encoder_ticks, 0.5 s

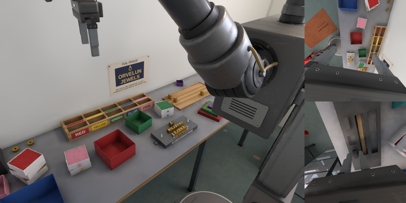R joints 67 87 -119 73 -39 12 -5, 240 -743 46, 0 0 -100, 100 -6 0, 23. L joints 157 40 -143 104 -79 44 -151, 446 402 527, 0 0 -100, 96 -27 0, 110. Torso joints 844. Base. Camera -70 665 703, 57 -60 -55, -70 -71 4
2815,3041,693,2876,1601,2189,1995,23,3839,2499,416,3233,1147,2554,332,110,844,0,0,2048

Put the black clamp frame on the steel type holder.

2781,3016,678,2852,1649,2206,2015,0,3839,2499,416,3233,1147,2554,332,110,844,0,0,2048
